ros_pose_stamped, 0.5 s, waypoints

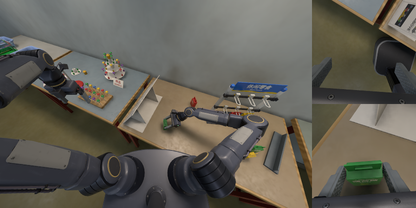R 397 -75 71, -5 70 -71, 100 7 0, 63. L 371 411 401, 0 0 -100, 0 -100 0, 110. Base. Head 0 54. Camera 45 0 830, 58 0 -81, 0 -100 0
right_pose: {position: {x: 0.3971, y: -0.0753, z: 0.0714}, orientation: {x: -0.629, y: -0.676, z: -0.260, w: 0.281}}
right_gripper: {position: 0.0632}
left_pose: {position: {x: 0.3705, y: 0.4112, z: 0.4014}, orientation: {x: 1.000, y: 0.000, z: -0.001, w: 0.000}}
left_gripper: {position: 0.1100}
base: {forward: 0.0000, left: 0.0000, turn_left: 0.000}
head: {pan: 0.002, tilt: 0.950}

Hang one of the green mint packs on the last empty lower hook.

right_pose: {position: {x: 0.3969, y: -0.0753, z: 0.0717}, orientation: {x: -0.628, y: -0.677, z: -0.262, w: 0.278}}
right_gripper: {position: 0.0572}
left_pose: {position: {x: 0.3707, y: 0.4112, z: 0.4014}, orientation: {x: 1.000, y: 0.000, z: -0.001, w: 0.000}}
base: {forward: 0.0000, left: -0.0002, turn_left: 0.000}
head: {pan: 0.003, tilt: 0.950}
